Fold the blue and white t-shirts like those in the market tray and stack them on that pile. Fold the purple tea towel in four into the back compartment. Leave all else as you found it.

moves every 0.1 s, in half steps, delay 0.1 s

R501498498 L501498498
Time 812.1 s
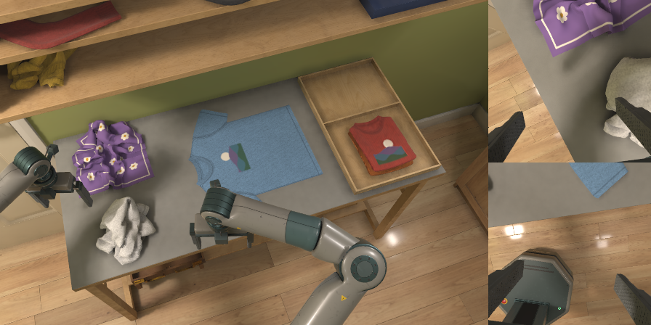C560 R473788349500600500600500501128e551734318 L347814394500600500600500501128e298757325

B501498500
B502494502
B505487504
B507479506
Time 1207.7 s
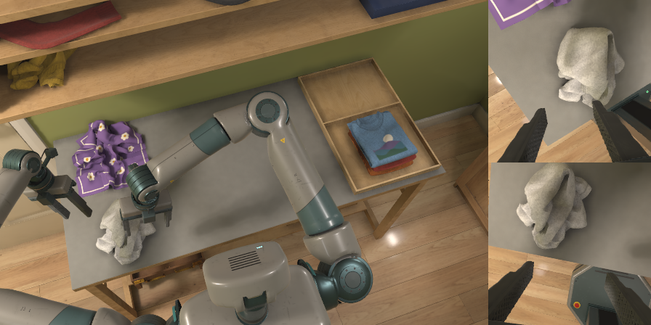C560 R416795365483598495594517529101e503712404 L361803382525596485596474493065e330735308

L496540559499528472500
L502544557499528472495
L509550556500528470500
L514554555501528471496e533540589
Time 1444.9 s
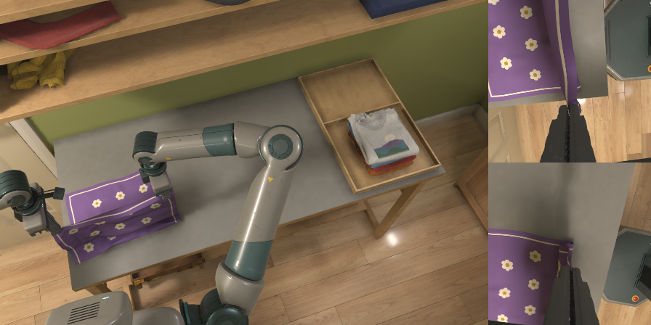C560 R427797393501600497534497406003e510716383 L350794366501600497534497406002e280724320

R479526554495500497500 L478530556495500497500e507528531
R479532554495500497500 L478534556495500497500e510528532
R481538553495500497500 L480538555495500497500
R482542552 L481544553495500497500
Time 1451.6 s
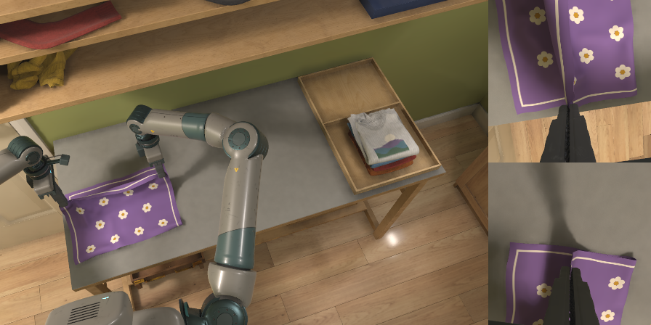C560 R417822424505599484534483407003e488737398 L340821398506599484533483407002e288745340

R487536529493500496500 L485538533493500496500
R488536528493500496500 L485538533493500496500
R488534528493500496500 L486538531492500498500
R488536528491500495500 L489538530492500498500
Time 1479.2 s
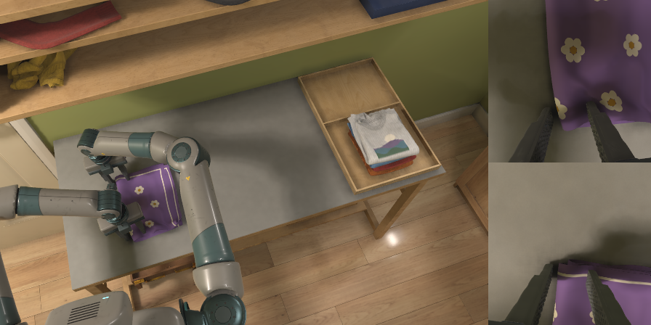C560 R376844430506600502595493530048e450757401 L395844378506600503591494541048e316744358

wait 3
R501502498499500502500 L500502500
R501504498
R501506498 L500504500
R501506498 L503504499
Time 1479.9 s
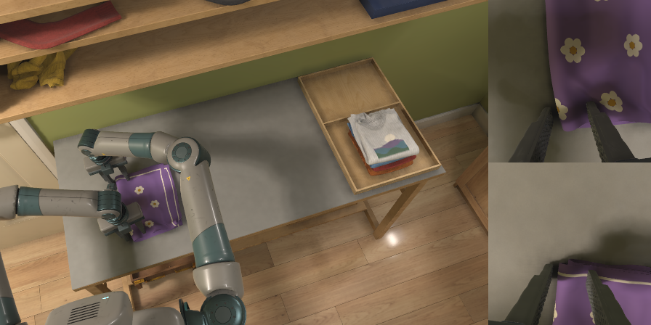C560 R375845430506600502595494530048e450758401 L395845379506600503591494541048e315744358

R501508498 L501504498
R501508498 L501504498
L501506498
R503506499500500500496 L503506499500500500495
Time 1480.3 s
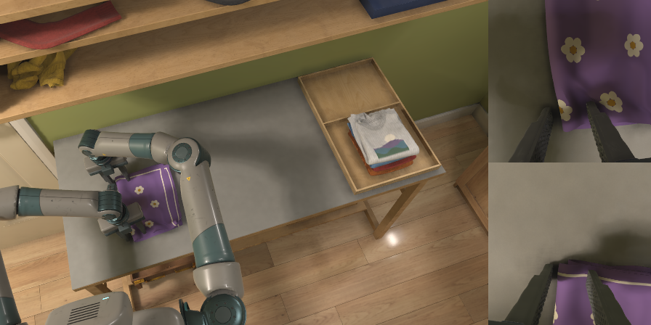C560 R375845430506600502595494530048e450758401 L395845379506600503591494541048e316745358

R505506498501500498500 L504504500
R507504499499500497493 L508504502499500497490
R507504499500500496500 L508502502500500496500
R507504499500500496495 L508502502501500494495
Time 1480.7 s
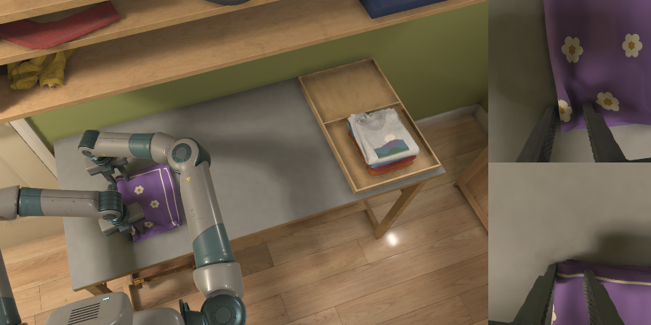C560 R376845430507600503595493530038e449758401 L396846379506600503591493541037e316745358

R509504500 L508502502503500495500
R509504500502500496494 L508502502503500495494
R511504501 L510500503
R511504501500500496494 L510500503502500496494
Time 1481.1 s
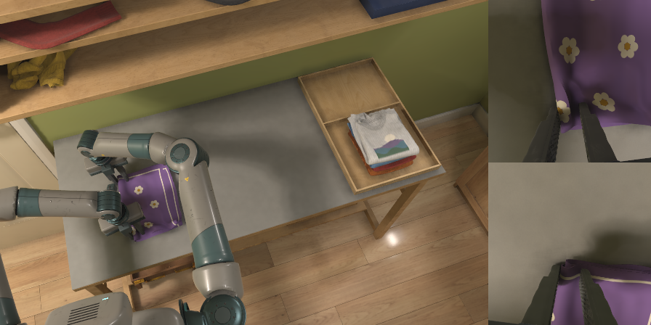C560 R377845431509600503595490530028e449757401 L396845379509600504591490541028e314746358

R512502502500500496500 L512502504502500496500
R511504501500498496494 L512502504503500495494
R512504502503500495500 L510500503
R511504501 L508502502502500496500
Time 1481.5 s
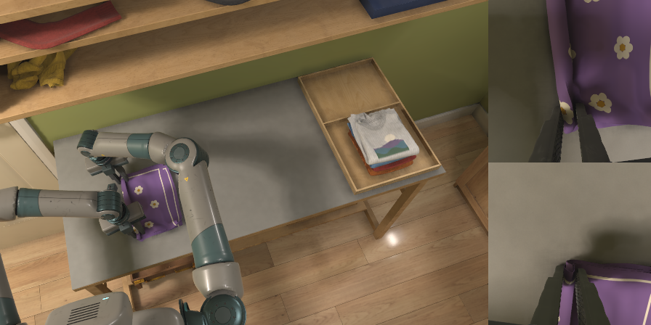C560 R378845431511599503595488530018e449757400 L398845380511599505591488541018e314747358

R508502502502500496500
R510502503501500498491 L507502499501500498491
R512502504500500500491 L511500501500500500491
R513504505500500500494 L512502499500502500495
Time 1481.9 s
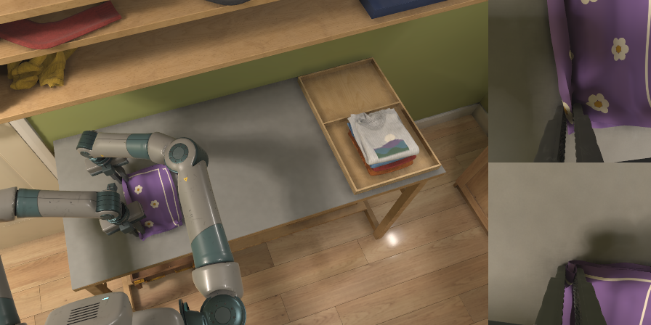C560 R379845431513599504594487530012e449757400 L398845381513599506590486540011e314747358

R512504504500500500494 L511504501500502500495
L507506499
L504504497
R505504503501500498500
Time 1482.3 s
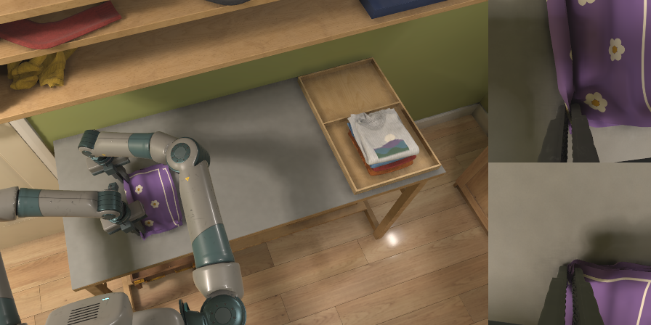C560 R380845431512599504594487530009e449757401 L399845381513599506591486540006e315747358

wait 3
R504502502 L505502496
R504500502 L505500496
R504498502
L502500496497500501490
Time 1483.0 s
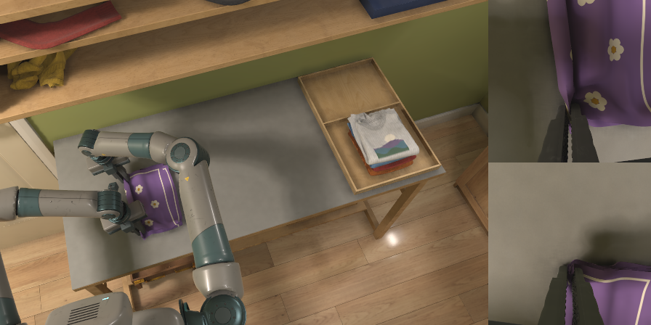C560 R380845431513599504594486530009e449757401 L400844381513599506591486540006e315746358

hold
hold
L500502496
R502494501 L500498496
R503480499502498501500 L503484495496500503500
